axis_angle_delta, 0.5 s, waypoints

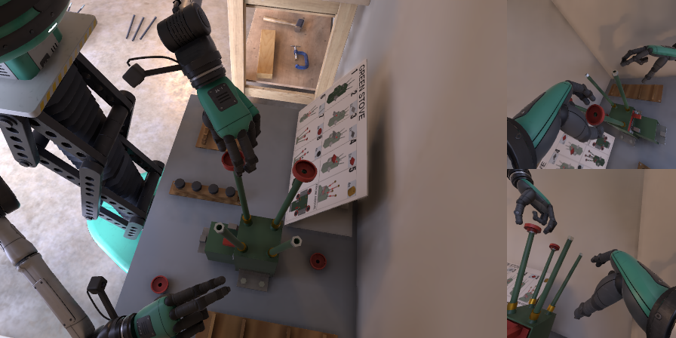R 430 -360 273, 75 58 -30, 38 -2 92, 96, tips 15 -12 123, 23 105 125, 6 103 125, -10 40 66, -21 39 60. L 431 -150 389, 14 -14 -98, -70 69 -20, 54, tips 15 -12 124, 24 -81 125, 6 -81 125, -10 -40 66, -21 -39 60. Base. Camera 511 -445 883, -7 49 -87, 99 17 2

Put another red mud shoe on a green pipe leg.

right position: -3.3 0.4 -3.9; rotation: -0.64 0.76 0.09 14.7; gripper: 7.6; thumb: 0.0 1.6 0.1; index: 0.0 -1.2 0.1; middle: 0.0 -1.1 0.0; ring: 0.0 0.0 0.0; little: 0.0 0.0 0.0
left position: 0.1 0.9 2.7; rotation: -0.18 -0.20 0.96 2.6; gripper: 5.4; thumb: 0.0 0.0 0.0; index: 0.0 0.0 0.0; middle: 0.0 0.0 0.0; ring: 0.0 0.0 -0.1; little: 0.0 0.0 0.0
base: 0.0 0.0 0.0
